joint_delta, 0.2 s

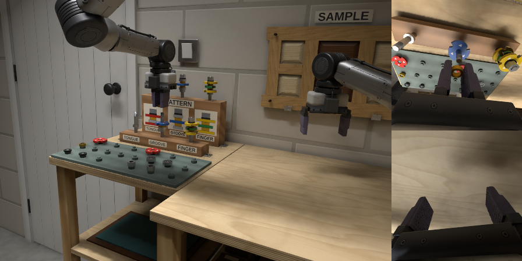R joints -13 8 -32 122 0 -106 32, 251 -100 129, 0 0 -100, 0 -100 0, 94. L joints 19 54 -39 98 53 -82 6, 431 390 156, 0 0 -100, -40 -92 0, 20. Torso joints 774. Base. Camera -631 189 325, 97 7 -24, 8 -100 3

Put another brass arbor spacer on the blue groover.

L506492498498496496502490 B500500500
